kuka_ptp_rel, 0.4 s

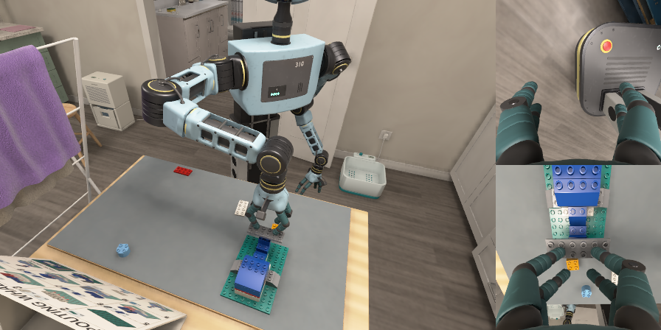R joints 99 55 -106 99 -86 80 -2, 491 -262 939, 1 0 -100, -71 -70 -1, 35, tips 19 -26 131, 19 25 131, -19 20 130, -19 -20 130. L joints -34 -7 24 69 -154 42 -134, 59 268 468, 0 -18 -98, 0 -98 18, 112, tips 19 66 131, 19 -66 131, -19 -66 131, -19 66 131. Torso joints 701. Base. Camera 876 -520 1499, -70 35 -62, 43 90 3

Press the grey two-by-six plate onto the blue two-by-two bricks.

R: PTP_REL {A1 -0.41, A2 -0.17, A3 -0.10, A4 -0.10, A5 -0.26, A6 -0.41, A7 0.11}
R: GRIP(20.0)
